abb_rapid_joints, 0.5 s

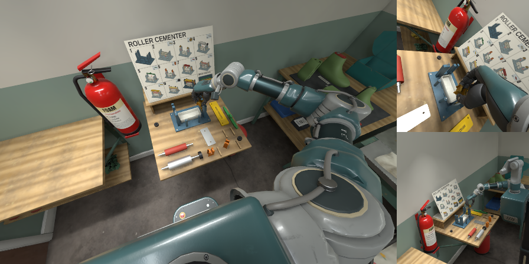R joints 57 62 -65 104 79 -47 -7, 554 -183 199, 7 6 -100, 72 69 9, 17, tips 15 32 124, 21 63 125, 5 64 125, -12 59 121, -27 61 109. Torso joints 804. Base. Head -19 59. Camera 117 -27 690, 48 -16 -86, -32 -95 0
MoveAbsJ [57.1,62.4,-65.1,104.1,78.8,-46.6,-6.8], vmax, fine, tool0;
g_MoveTo 16.9;
Set_thumb [14.6,31.6,124.2];
Set_index [20.8,63.5,124.8];
Set_middle [4.6,63.6,125.0];
Set_ring [-12.3,59.0,121.5];
Set_little [-27.1,61.2,109.3];
Set_torso [804.2];
Set_base [0.0,0.0,0.0];
Set_head [-18.8,59.2];

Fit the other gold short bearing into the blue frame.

MoveAbsJ [61.7,49.4,-63.9,90.1,94.4,-57.1,-35.4], vmax, fine, tool0;
g_MoveTo 1.7;
Set_thumb [15.4,40.8,121.1];
Set_index [20.6,58.2,123.3];
Set_middle [4.2,59.2,123.4];
Set_ring [-12.3,58.0,121.5];
Set_little [-27.1,60.2,109.3];
Set_base [0.1,0.0,0.0];
